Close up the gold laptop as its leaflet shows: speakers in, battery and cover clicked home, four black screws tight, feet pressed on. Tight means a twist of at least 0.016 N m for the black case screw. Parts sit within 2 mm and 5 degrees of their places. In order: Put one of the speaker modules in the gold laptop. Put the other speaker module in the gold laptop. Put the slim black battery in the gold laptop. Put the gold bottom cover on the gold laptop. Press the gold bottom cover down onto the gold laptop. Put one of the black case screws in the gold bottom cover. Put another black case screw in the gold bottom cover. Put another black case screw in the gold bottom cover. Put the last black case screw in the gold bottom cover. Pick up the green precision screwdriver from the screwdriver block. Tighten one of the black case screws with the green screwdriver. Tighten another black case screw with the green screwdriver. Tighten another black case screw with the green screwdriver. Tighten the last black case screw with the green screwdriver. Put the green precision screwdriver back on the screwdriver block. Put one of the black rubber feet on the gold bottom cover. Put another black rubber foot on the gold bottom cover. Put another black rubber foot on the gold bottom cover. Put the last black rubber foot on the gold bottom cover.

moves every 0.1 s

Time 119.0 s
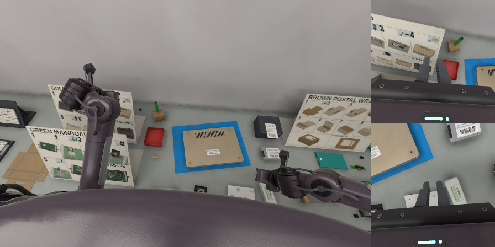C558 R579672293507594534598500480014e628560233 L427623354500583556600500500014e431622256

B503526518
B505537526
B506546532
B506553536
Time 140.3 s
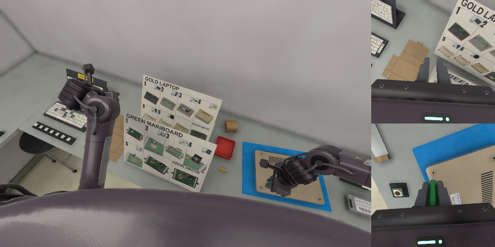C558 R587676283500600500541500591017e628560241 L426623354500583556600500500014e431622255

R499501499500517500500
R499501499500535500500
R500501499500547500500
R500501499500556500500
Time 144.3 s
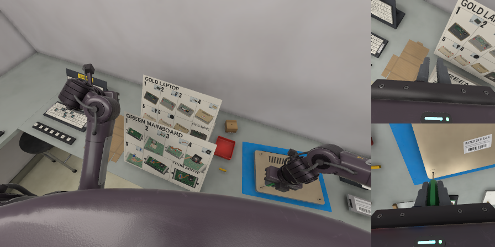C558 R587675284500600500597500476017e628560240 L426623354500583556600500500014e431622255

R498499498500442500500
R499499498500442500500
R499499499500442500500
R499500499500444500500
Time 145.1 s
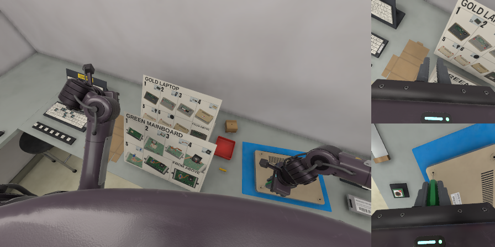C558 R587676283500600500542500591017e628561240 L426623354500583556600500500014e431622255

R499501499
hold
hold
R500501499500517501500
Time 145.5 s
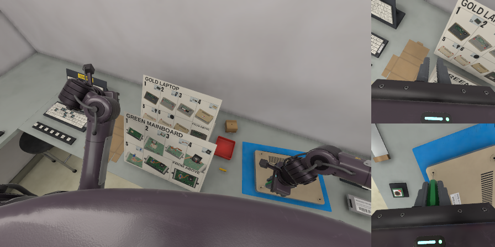C558 R587676283500600500544500590017e628561240 L426623354500583556600500500014e431622255

R500501499500535500500
R499501499500548500500
R500501499500556500500e500500502
R500501499500559500500
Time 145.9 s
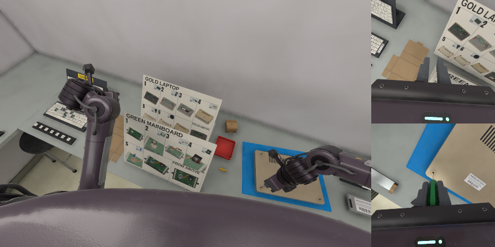C558 R587676284500600500594500535017e628561240 L427623354500583556600500500014e431622255

R500501499500559500500
R500501499500559500500
R500501499500559500500
R500501498500559500500
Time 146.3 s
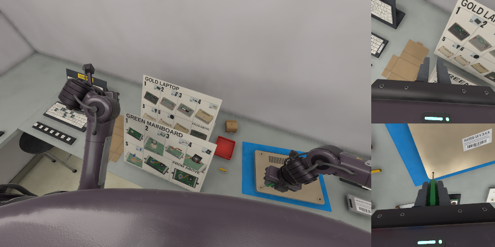C558 R587676284500600500586500449017e628561239 L427623354500583556600500500014e431622255

R500501498500559500500
R500501498500559500500
R499501498500559500500
R499501498500560500500e499501503
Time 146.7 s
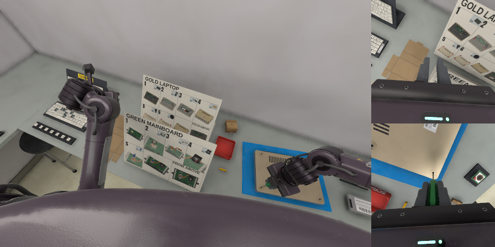C558 R587676283500600501514501401017e628561238 L427623354500583556600500500014e431622255

R499501498499560500500
R499501499499559500500
R499501498500559500500
R499501498500559500500
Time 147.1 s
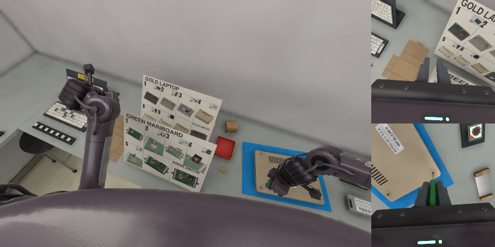C558 R587676283500600500431500427017e628562239 L427623354500583556600500500014e432622255

R499501498500559500500
R499501498500559500500
R499501499500560500500
R499501499500559500500
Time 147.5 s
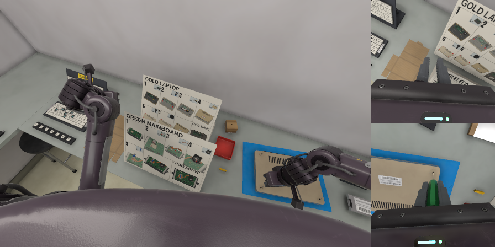C558 R587676283500600500400500508017e628562238 L427623354500583556600500500014e432622255

R499501499500555500500e500500503
R499499499500535500500
R499496499500509500500
R499496499500478500500
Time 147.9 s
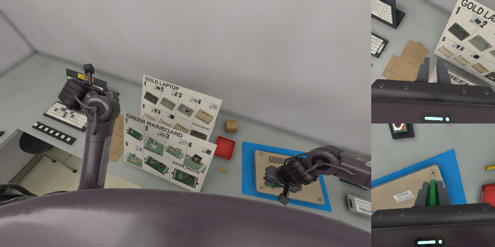C558 R587675283500600500409500541017e628562238 L426623354500583556600500500014e431622255

R500498498500453500500
R500499498500444500500
R500499499500442500500
R500499500500442500500
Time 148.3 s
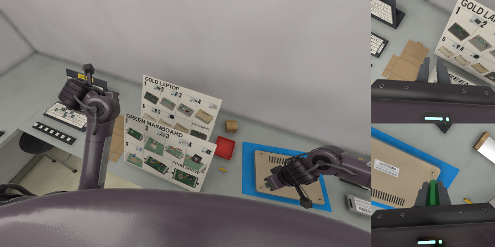C558 R587675283500600499409500458017e628561238 L426623354500583556600500500014e431622255

R500499500500442500500
R500499500500442500500
R499500499501442500500
R499500499501442500500
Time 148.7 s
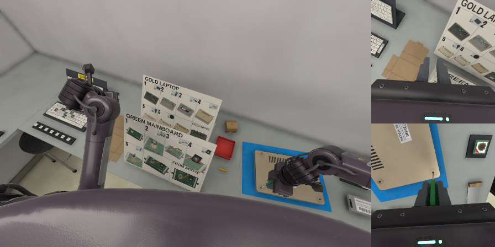C558 R587675283500600500476500403017e628561238 L426623354500583556600500500014e431622255

R499499500500442500500
R499499500500442500500e500498505
R499499500500442500500
R499499501501442500500
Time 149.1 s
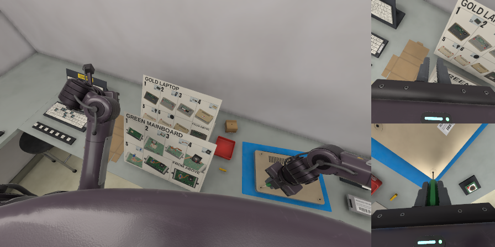C558 R587675283500600500561500420017e628560239 L426623354500583556600500500014e431622255

R499499499500442500500
R499499499500442500500
R498499499500442500500
R498499499500442500500
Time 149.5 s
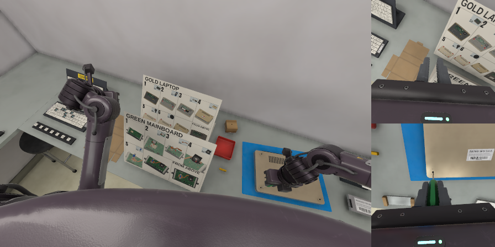C558 R587675283500600500600500498017e628561239 L426623354500583556600500500014e431622255

R498499499500442500500
R498499499500442500500
R499500499500444500500
R499500499500450501500
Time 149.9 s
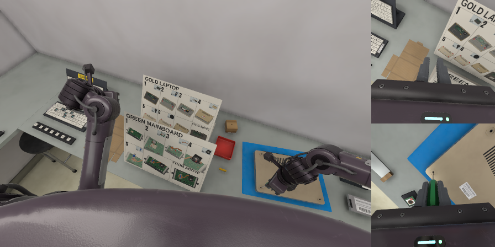C558 R587675283500600500566500575017e628561239 L426623354500583556600500500014e431622255

R499501499500460501500
R499502499500477500500
R499502499
R499501499500499500500
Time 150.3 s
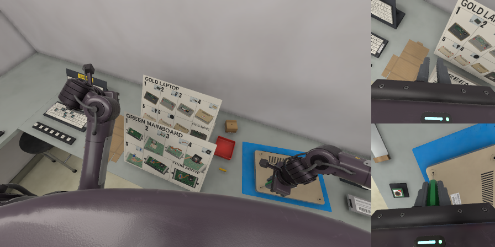C558 R587676283500600500542500591017e628561240 L426623354500583556600500500014e431622255

hold
hold
R499501499500517500500
R500501499500535500500e500499503
R500501499500547500500
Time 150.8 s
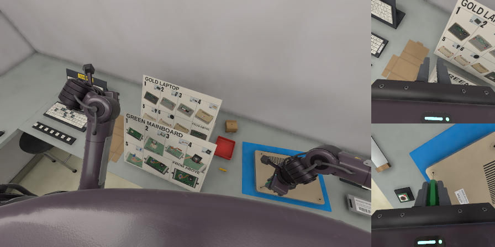C558 R587676284500600500563500577017e628561240 L427623354500583556600500500014e432622255

R500501499500555500500
R500501499500559500500
R500501499500560500500
R500501498500559500500
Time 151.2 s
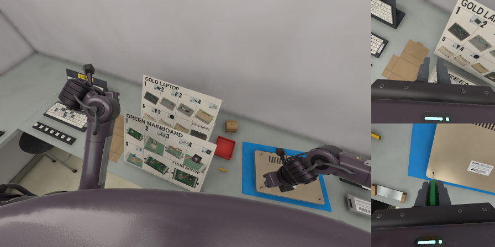C558 R587676284500600500600500502017e628561240 L427623354500583556600500500014e432622255

R500501498500559500500
R500501498500559500500
R499501498500559500500
R499501498499559500500
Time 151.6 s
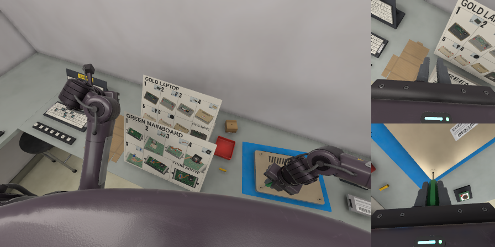C558 R587676283500600501564501424017e628561239 L427623354500583556600500500014e432622255

R499501498499559500500
R499501498500559500500e500500503
R499501498500559500500
R499501498500560500500
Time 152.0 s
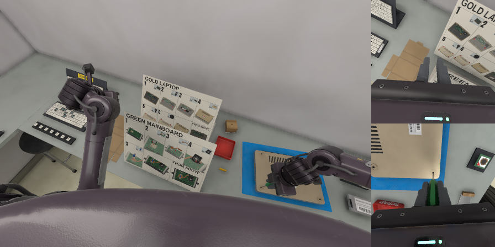C558 R587676283500600500481500402017e628561239 L427623354500583556600500500014e431622255

R499501498500560500500
R499501498500559501500
R499501498500559501500
R499501499500559500500
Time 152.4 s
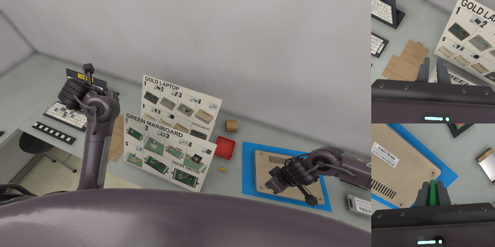C558 R587676283500600500411500454017e628561238 L427623354500583556600500500014e431622255

R498501499499559500500
R498501499500559500500
R499501499500555500500
R499499499500534501500
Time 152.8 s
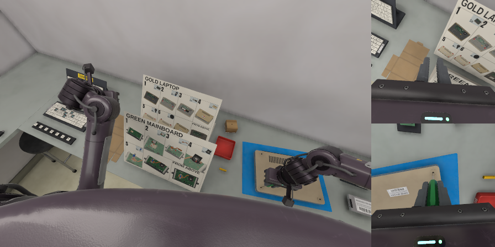C558 R587676283500600500408500538017e628562238 L427623354500583556600500500014e431622255

R499496499500509500500
R499496499500478500500
R500498499500453500500
R500499499500444500500e501497503
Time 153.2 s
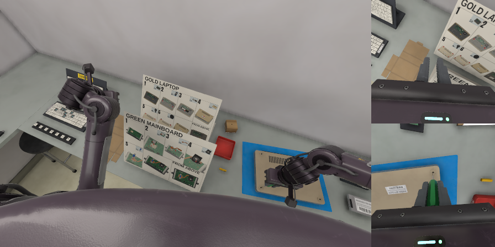C558 R587675283500600500401500512017e628562237 L426623354500583556600500500014e431622255

R500499499500443500500
R500499500501442500500
R500500499500442500500
R500499499500442500500
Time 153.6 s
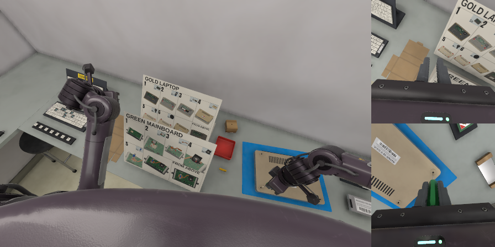C558 R587675283500600500428500431017e628561238 L426623354500583556600500500014e431622255

R499499500501442500500
R499499500501442500500
R499499500500442500500
R499499500500442500500
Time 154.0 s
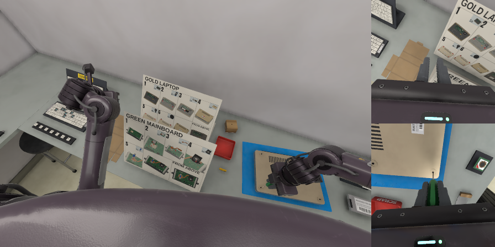C558 R587675283500600500509500400017e628561238 L426623354500583556600500500014e431622255

R499499500501442500500
R499499499501442500500e499498504
R499499499500442500500
R498499500500442500500
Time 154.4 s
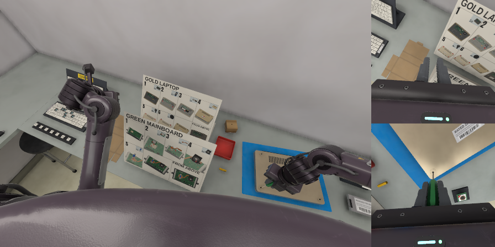C558 R587675284500600500583500445017e628560239 L426623354500583556600500500014e431622255

R498500499500442500500
R498499499501442500500
R499499499501442500500
R499499499500442500500
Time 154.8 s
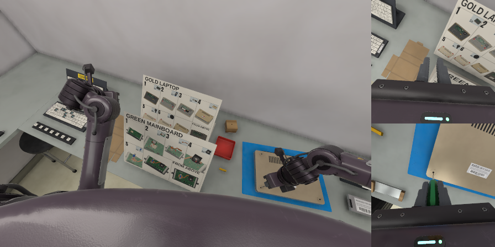C558 R587675283500600500595500531017e628560239 L426623354500583556600500500014e431622255

R499500498500443500500
R499501498500450500500
R499501499500460500500
R499501499500477500500
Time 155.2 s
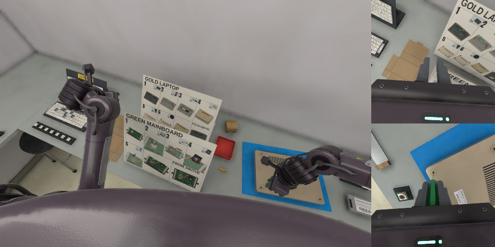C558 R587676283500600500548500588017e628561239 L426623354500583556600500500014e431622255

R499502499500492500500
hold
hold
R499501499500517500500
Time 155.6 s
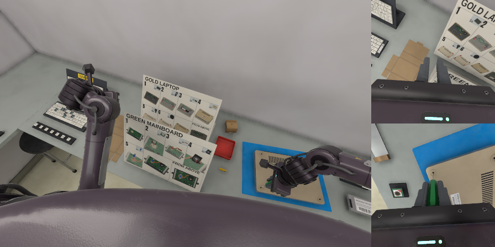C558 R587676283500600500541500591017e628561240 L427623354500583556600500500014e431622255

R499501499500535500500
R500501499500548500500e500500502
R500501499500555500500
R500501499500558500500
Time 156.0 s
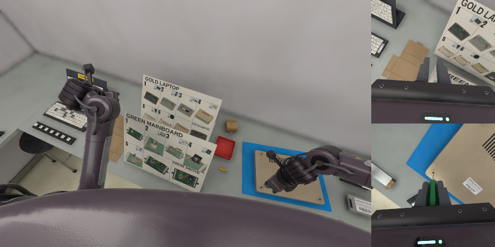C558 R587676284500600500589500546017e628561240 L427623354500583556600500500014e431622255

R500501499500559500500
R500501499500560500500
R500501499500560500500
R500501498500559500500
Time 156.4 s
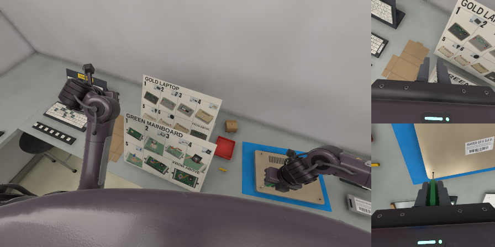C558 R587676284500600500591500459017e628561239 L427623354500583556600500500014e431622255

R500501498500559500500
R499501498500559500500
R499501498499559500500e499501505
R499501498499559500500
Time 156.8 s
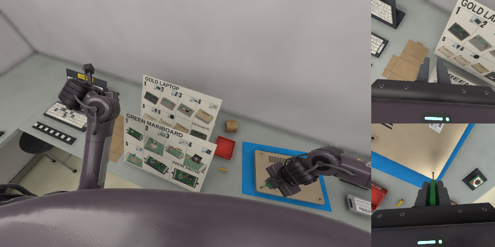C558 R587676283500600500525500403017e628561239 L426623354500583556600500500014e431622255

R499501498500559500500
R499501498500559500500
R499501498500560500500
R499501498500559500500
